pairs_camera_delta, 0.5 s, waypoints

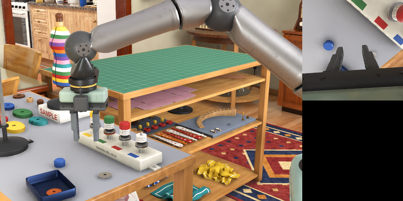R -162 88 1054, 1 96 28, 100 1 -7, 39. Base. Camera 465, 0 -96 -29

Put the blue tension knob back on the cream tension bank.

position x=-69 y=+27 z=+2 rotation rx=-0.2 ry=-20.8 rz=-5.6 | base forward=+0 left=+0 turn_left=+0.0
